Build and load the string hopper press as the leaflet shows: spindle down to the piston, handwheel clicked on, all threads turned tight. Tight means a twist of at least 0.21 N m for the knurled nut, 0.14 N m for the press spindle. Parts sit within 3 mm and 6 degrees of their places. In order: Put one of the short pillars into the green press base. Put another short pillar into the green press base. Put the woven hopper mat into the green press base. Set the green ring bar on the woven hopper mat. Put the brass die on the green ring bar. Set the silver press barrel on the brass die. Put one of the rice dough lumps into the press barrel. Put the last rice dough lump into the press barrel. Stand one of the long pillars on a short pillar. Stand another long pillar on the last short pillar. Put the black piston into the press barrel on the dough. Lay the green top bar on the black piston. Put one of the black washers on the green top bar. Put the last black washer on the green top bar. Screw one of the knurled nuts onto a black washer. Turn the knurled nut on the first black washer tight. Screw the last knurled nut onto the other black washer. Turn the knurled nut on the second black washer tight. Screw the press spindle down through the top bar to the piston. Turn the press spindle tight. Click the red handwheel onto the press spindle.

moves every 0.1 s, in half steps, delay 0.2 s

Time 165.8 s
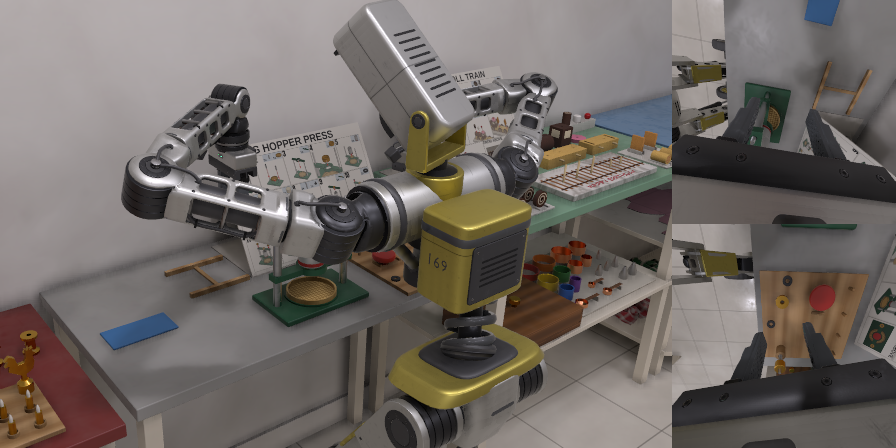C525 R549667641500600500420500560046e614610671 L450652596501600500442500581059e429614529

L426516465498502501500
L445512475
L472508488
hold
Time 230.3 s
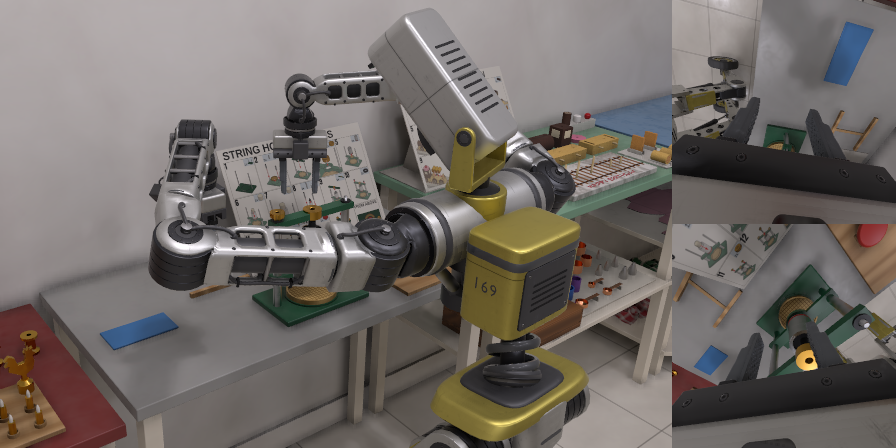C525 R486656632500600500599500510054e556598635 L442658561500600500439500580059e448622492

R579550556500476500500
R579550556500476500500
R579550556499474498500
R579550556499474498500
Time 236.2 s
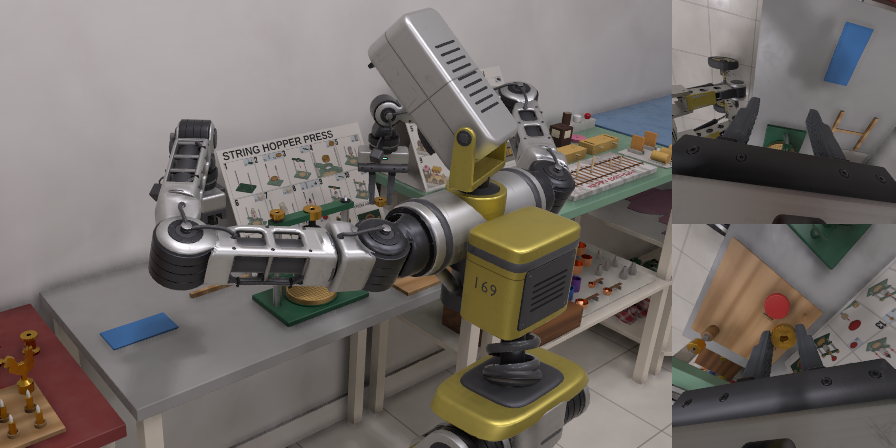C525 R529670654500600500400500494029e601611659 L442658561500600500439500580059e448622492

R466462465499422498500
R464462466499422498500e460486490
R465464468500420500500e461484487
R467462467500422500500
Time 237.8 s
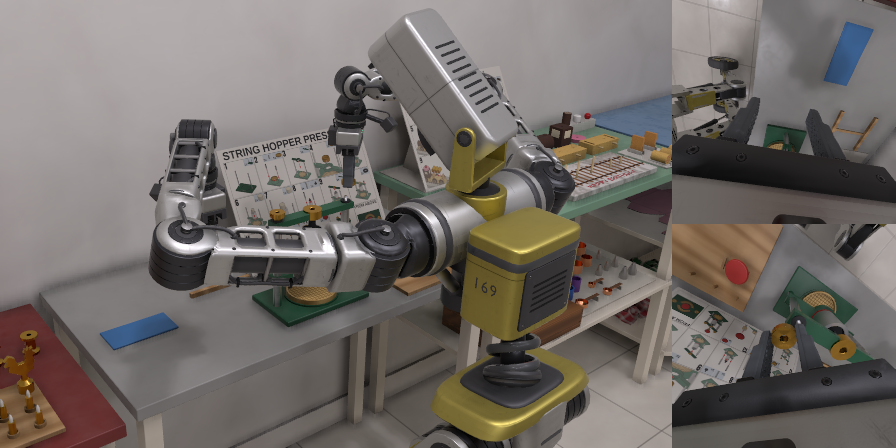C525 R510651633500600500488500401029e579606653 L442658561500600500439500580059e448622492

R496514491
R500510496
Re502494499
R500500500
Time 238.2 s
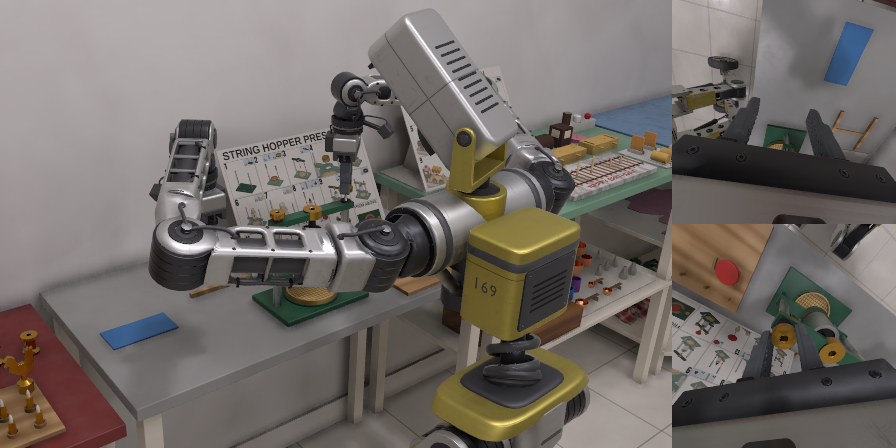C525 R509653629500600500487500401029e577606652 L442658561500600500439500580059e448622492

hold
hold
R501502502
R501506502
R501508502
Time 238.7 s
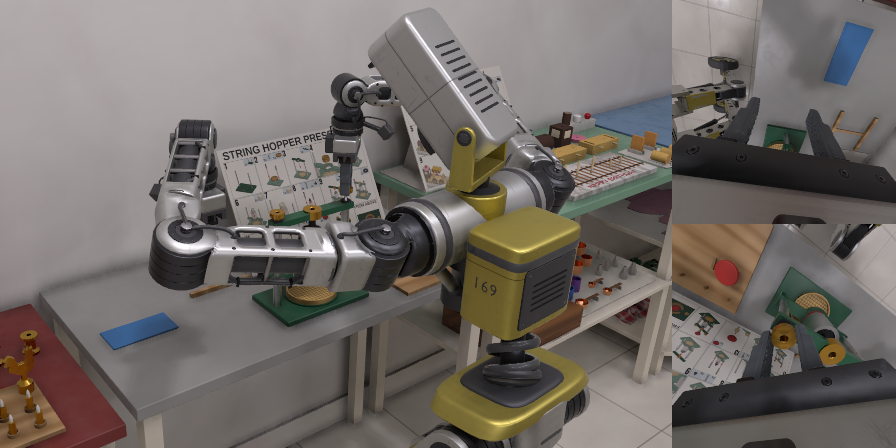C525 R509653629500600500487500401029e577605652 L442658561500600500439500580059e448622492

R500508500
R500508500
R500508500
hold
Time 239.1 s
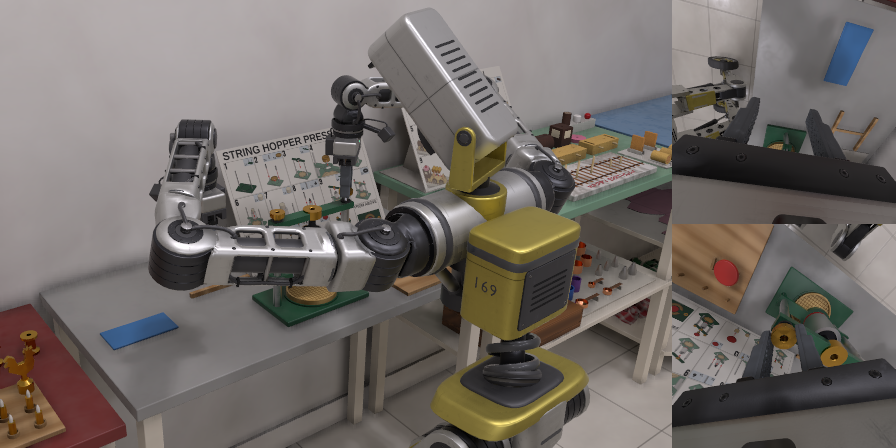C525 R509655629500600500487500401029e577606653 L442658561500600500439500580059e448622492

hold
R500504500502544499500
R500504500502588499500
R500504500500604500500e505480492
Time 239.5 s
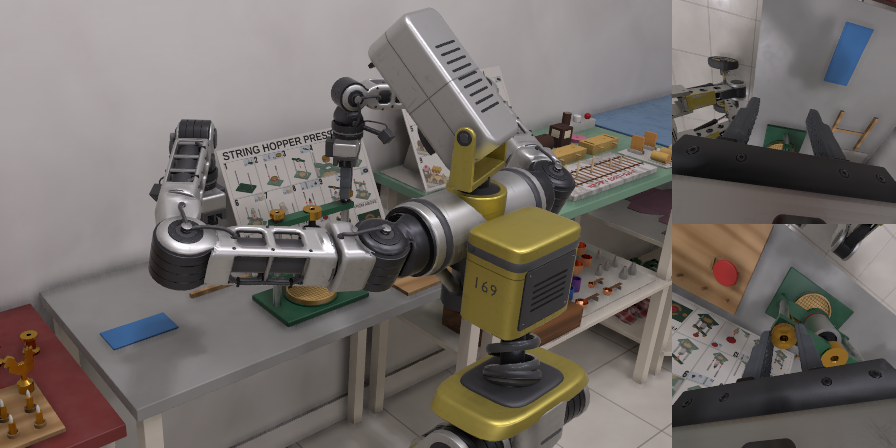C525 R509656629500600500487500401029e577607653 L442658561500600500439500580059e448622492

R500504500500606500500
R500504500500606500500
R500504500500606500500e503478491
R500504500500606500500
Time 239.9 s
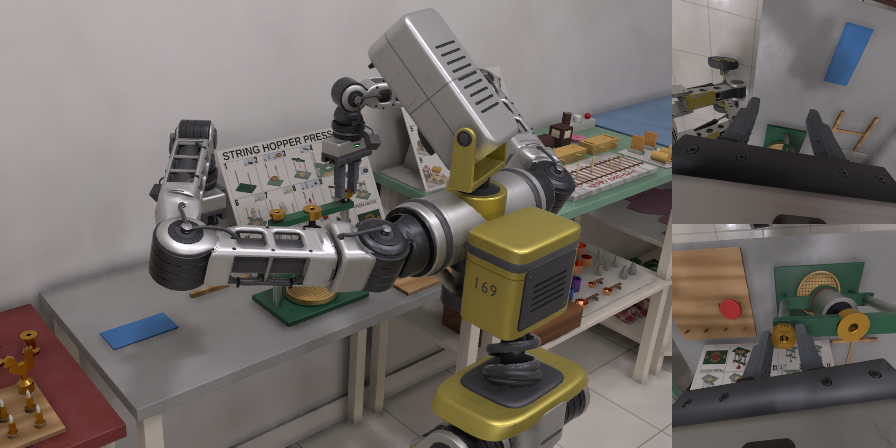C525 R509656629500600500420500440029e578602651 L442658561500600500439500580059e448622492

R500504500500606500500
R500504500500606500500
R500504500500606500500e502474484
R500504500500606500500
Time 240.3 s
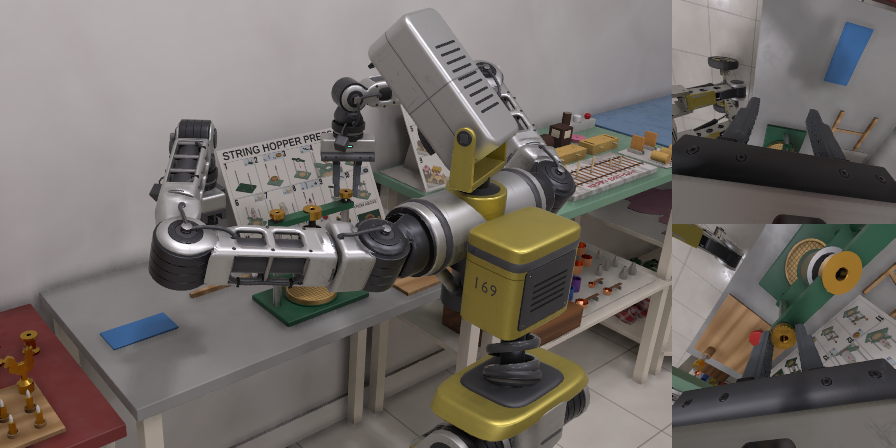C525 R509656629500600500400500505029e578599649 L442658561500600500439500580059e448622492

R499504498502606499500
R499504498500606500500
R499504498500606500500e500472481
R499504498500606500500
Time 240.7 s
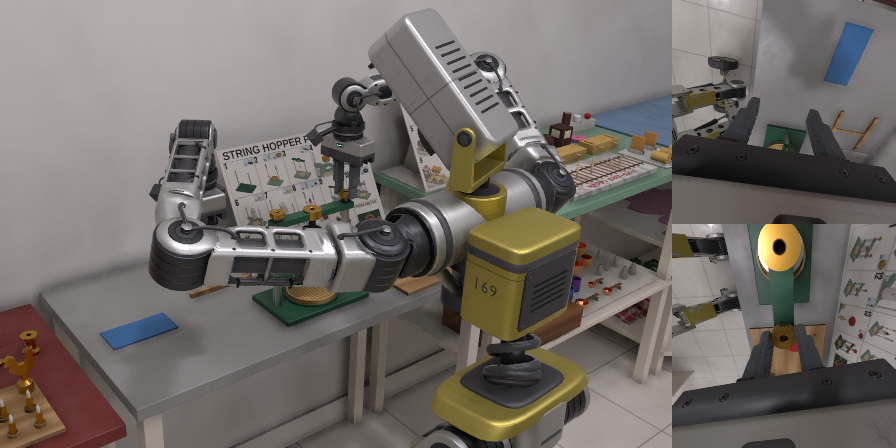C525 R509656629500600500433500574029e578593646 L442658561500600500439500580059e448622492

R499504498500606500500
R499504498500606500500
R499504498500606500500e497472473
R499504498500606500500
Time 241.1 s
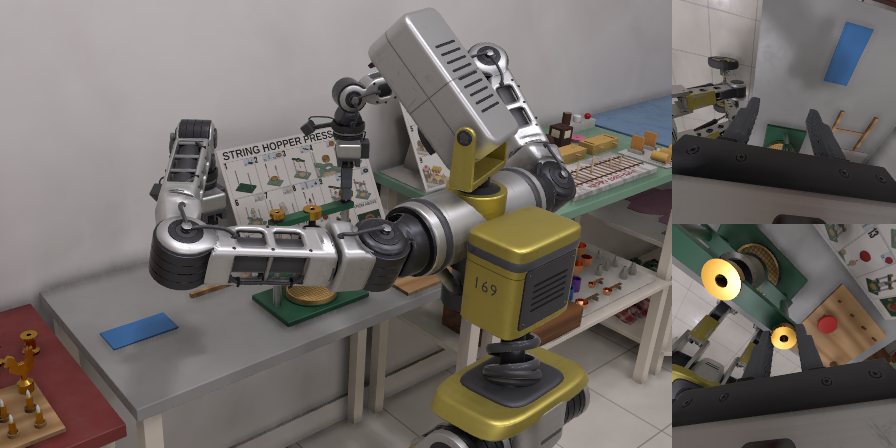C525 R509656629500600500505500600029e579588642 L442658561500600500439500580059e448622492

R499504498500606500500
R497504499500606500500
R497504499500604500500e494484480
R497504499500604500500e496488486
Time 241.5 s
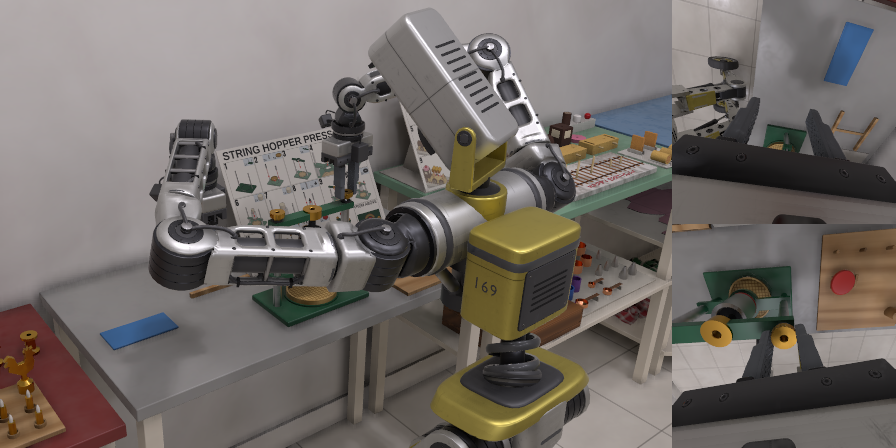C525 R509656629500600500575500566029e578582637 L442658561500600500439500580059e448622492

R497504499500606500500e497494492
R498504501500606500500e499500498
R498504501500606500500e499504503
R498504501500606500500e498498497
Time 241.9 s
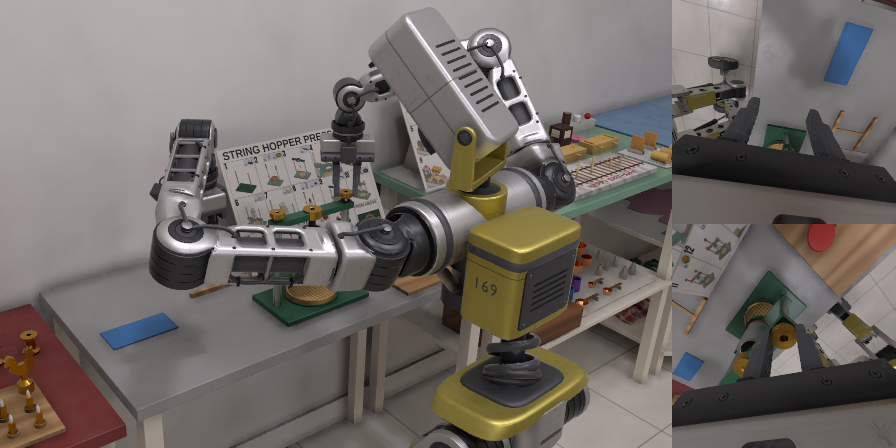C525 R509656629500600500600500494029e577579633 L443658561500600500439500580059e448622492

R498504501500598500500
R498504501500562500500
hold
R498504501500504500500
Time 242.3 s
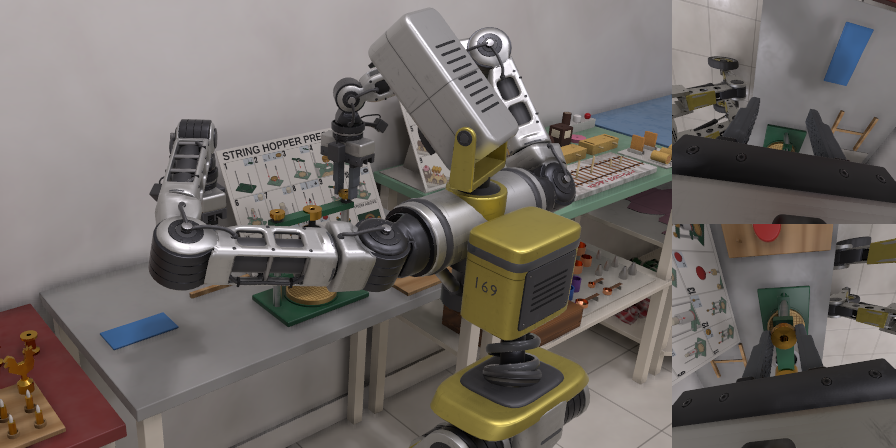C525 R509656629500600500563500423029e577578631 L442658561500600500439500580059e448622492

hold
hold
R500500500
hold
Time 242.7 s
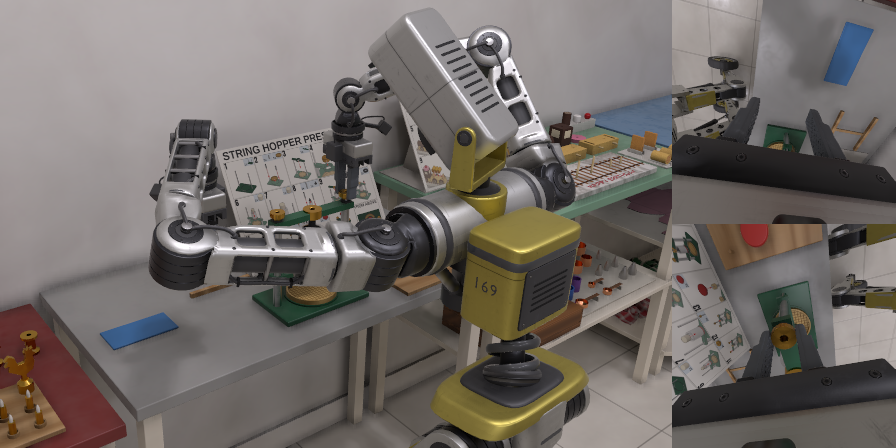C525 R509656629500600500560500420029e577578631 L442658561500600500439500580059e448622492

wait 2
R500502500500456500510
R500504500500412500500
R500504500500396500500
R500500500500394500500
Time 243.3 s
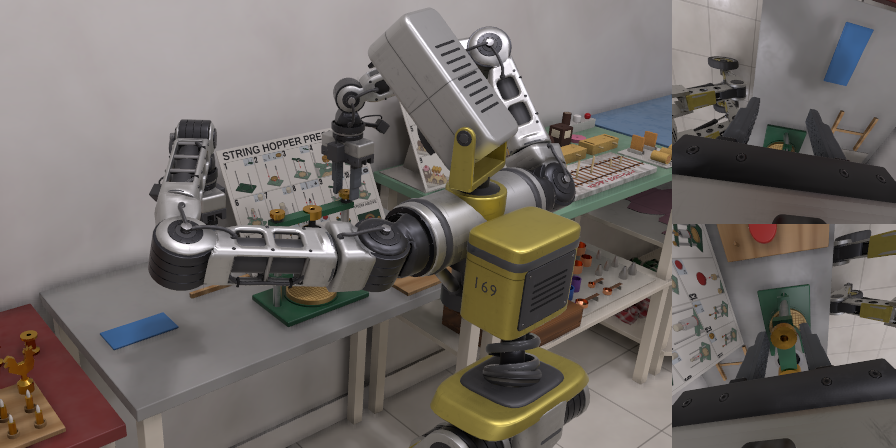C525 R509656629500600500576500435039e577578632 L442658561500600500439500580059e448622492

R499500498500394500500
R498500501500394500500
R498500501500394500500
R500500500500396500500e500522519
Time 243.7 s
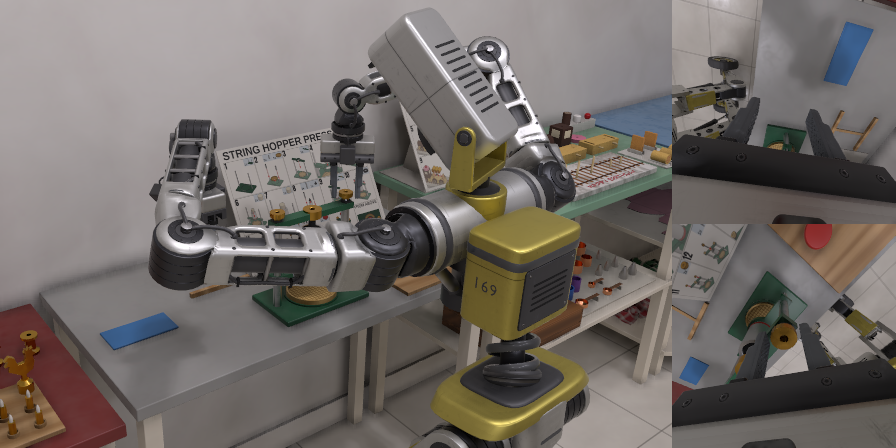C525 R509656629500600500600500508039e578585639 L442658561500600500439500580059e448622492

R500500500500396500500
R500500500500394500500
R500500500500394500500
R500500500500394500500
